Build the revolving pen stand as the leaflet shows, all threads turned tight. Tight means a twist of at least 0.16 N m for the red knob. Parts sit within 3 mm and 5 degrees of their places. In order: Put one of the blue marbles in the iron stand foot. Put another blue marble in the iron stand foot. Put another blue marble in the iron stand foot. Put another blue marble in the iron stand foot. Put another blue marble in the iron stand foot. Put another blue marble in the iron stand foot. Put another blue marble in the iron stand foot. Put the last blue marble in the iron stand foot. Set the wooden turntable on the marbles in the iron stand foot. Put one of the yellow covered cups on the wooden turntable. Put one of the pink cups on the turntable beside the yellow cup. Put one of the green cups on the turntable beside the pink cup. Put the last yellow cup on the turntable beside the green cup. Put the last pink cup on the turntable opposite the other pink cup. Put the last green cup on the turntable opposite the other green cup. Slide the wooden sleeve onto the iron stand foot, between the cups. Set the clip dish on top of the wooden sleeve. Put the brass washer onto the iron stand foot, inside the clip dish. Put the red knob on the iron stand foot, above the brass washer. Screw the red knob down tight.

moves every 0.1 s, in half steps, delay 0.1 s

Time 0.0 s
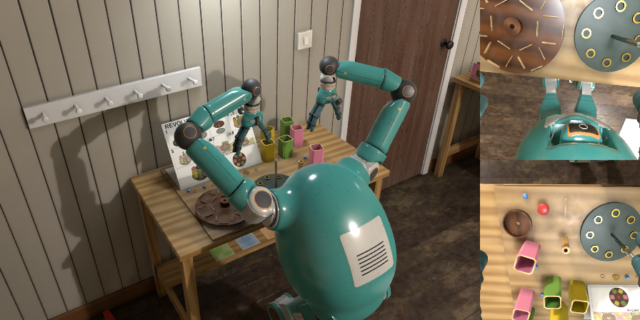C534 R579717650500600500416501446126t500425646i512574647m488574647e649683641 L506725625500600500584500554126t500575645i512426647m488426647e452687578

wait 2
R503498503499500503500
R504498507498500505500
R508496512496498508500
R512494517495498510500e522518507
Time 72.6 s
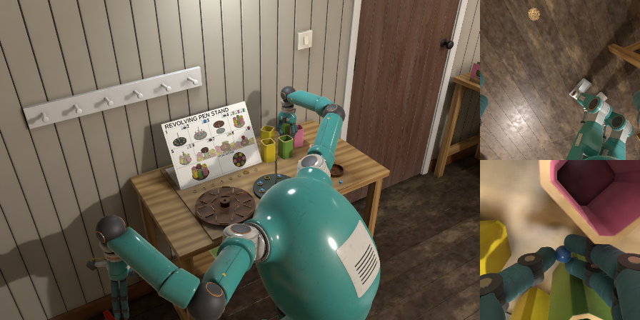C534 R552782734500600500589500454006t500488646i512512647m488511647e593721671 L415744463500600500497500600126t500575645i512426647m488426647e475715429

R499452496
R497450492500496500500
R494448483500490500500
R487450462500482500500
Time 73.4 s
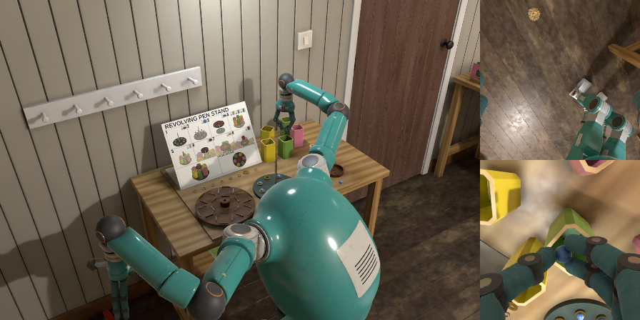C534 R546763721500600501596500472006t500488646i512512647m488511647e597718668 L415744463500600500497500600126t500575645i512426647m488426647e475715429

R469520428498462501500
R470524432498462501500e514504493
R471528434498464501500
R471528434500464500500
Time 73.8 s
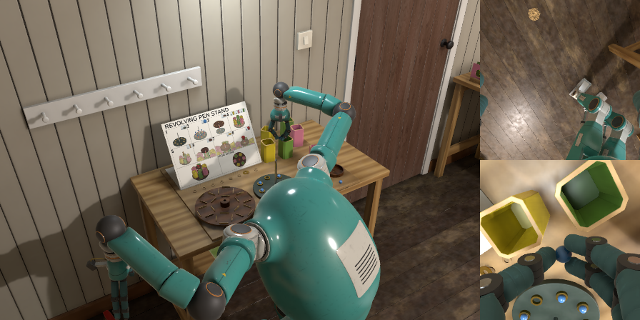C534 R539767705500600500600500500006t500488646i512512647m488511647e602717665 L415744463500600500497500600126t500575645i512426647m488426647e475715429

R473530433500462500500
R472532431500462500500
R469534428498464501500
R466534425498464501500
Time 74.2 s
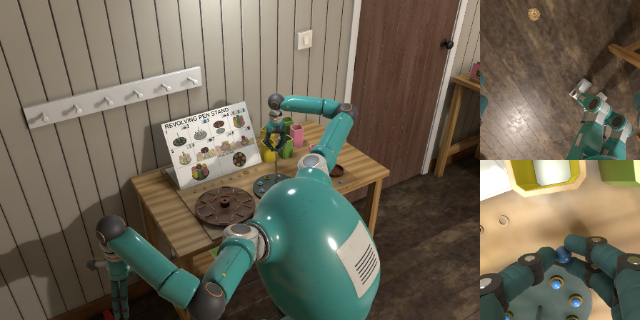C534 R533774690500600501596500528006t500488646i512512647m488511647e603717664 L415744463500600500497500600126t500575645i512426647m488426647e475715429

R466536421500466500500
R470532426500474500500
R474526435498482501500
R479518452498490501500
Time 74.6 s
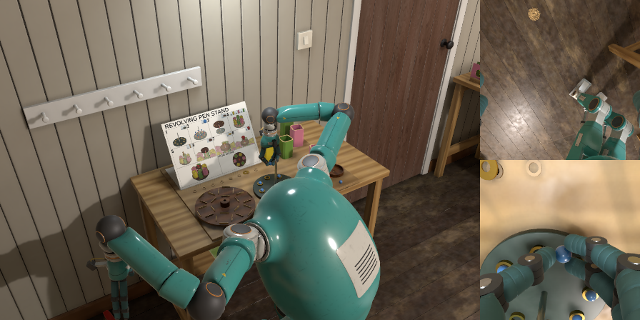C534 R526781673500600500586500550006t500488646i512512647m488511647e600717666 L415744463500600500497500600126t500575645i512426647m488426647e475715429

R485512469
R493520486
R499530496
R500522500
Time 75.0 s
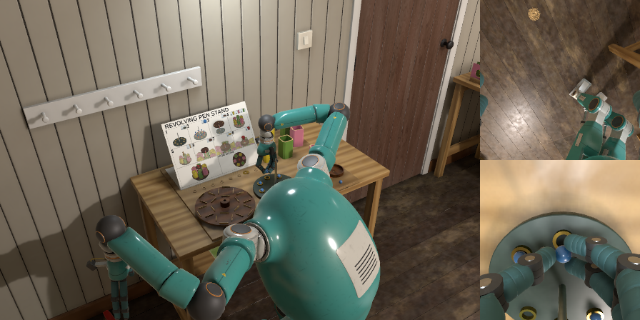C534 R522785666500600500584500554006t500488646i512512647m488511647e597718668 L415744463500600500497500600126t500575645i512426647m488426647e475715429

R500508500
hold
R500500500
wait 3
R497500499
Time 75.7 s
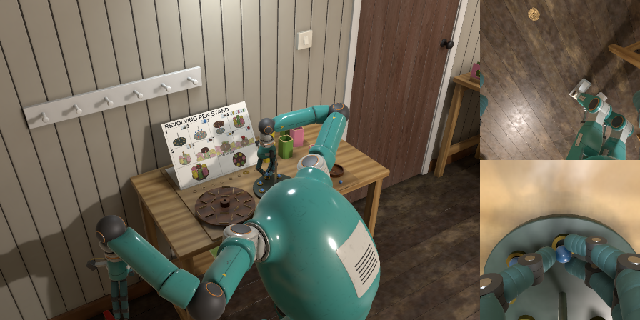C534 R522788666500600500584501554006t500488646i512512647m488511647e596719669 L415744463500600500497500600126t500575645i512426647m488426647e475715429

hold
R500500500
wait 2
R502506499
R504512501
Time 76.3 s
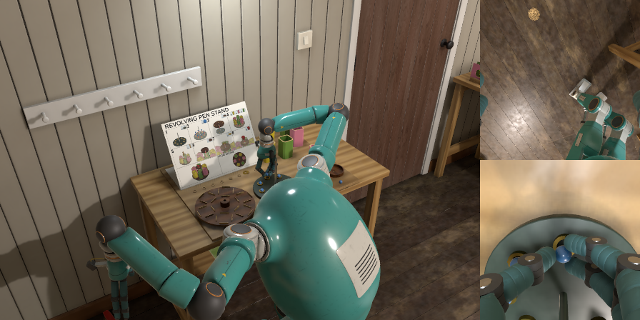C534 R522788666500600500584501554006t500488646i512512647m488511647e596719669 L415744463500600500497500600126t500575645i512426647m488426647e475715429

R504512501
R502508499t500503499m500498499
Rt500501500i500499500m500499500
Rt500499500i500501500m500501500
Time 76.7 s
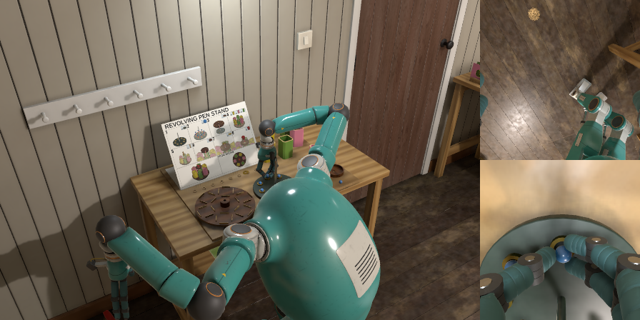C534 R523790666500600500584501554006t500488646i512512647m488512647e597719669 L415744463500600500497500600126t500575645i512426647m488426647e475715429

Rt500498500i500502500m500502500
Rt500497500i500504500m500504500
Rt500496500i500505500m500505500
Rt500496500
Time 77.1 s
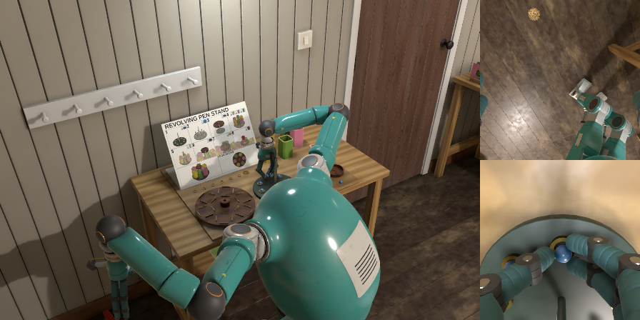C534 R523790666500600500584501554010t500486646i512514647m488514647e597719669 L415744463500600500497500600126t500575645i512426647m488426647e475715429

Ri500502499
hold
Rm500500499
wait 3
R503480501
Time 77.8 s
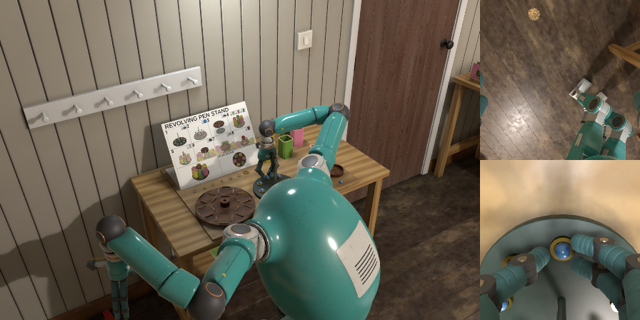C534 R523790666500600500584501554018t500482646i512517647m488517646e597719669 L415744463500600500497500600126t500575645i512426647m488426647e475715429

R506460504
R513450519500494500500
R519450538500488500500t500498499i500502500m500502500
R531452553500478500500
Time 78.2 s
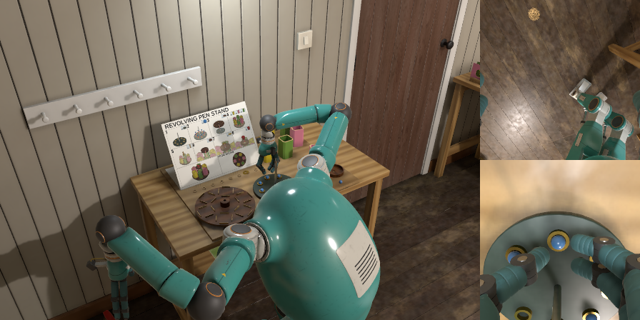C534 R524783667499600500583501556018t500482646i512517647m488517646e599718667 L415744463500600500497500600126t500575645i512426647m488426647e475715429

R543454557502470499500e535500479
R558456533502468499500t500499500
R569460504500468500500
R573464473500476500500
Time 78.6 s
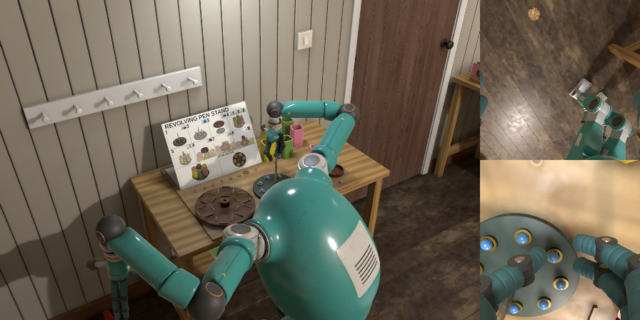C534 R534773678499600500571500571022t500480645i512519647m488519646e607717662 L415744464500600500497500600126t500575645i512426647m488426647e475715429

R567468456502484499500
R540482467
R513496489
hold
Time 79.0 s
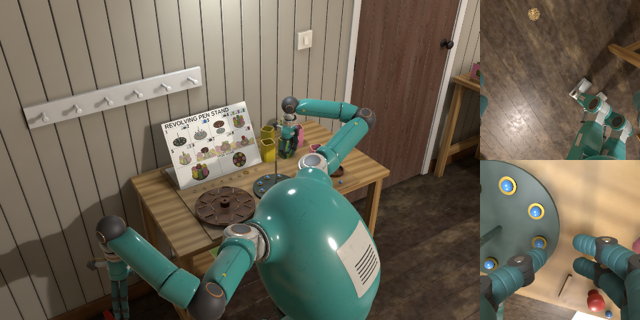C534 R547766671499600501561500579022t500480645i512519647m488519646e619717652 L416744463500600500497500600126t500575645i512426647m488426647e475715429

R498500501
B500500499
B498500491
B496500475
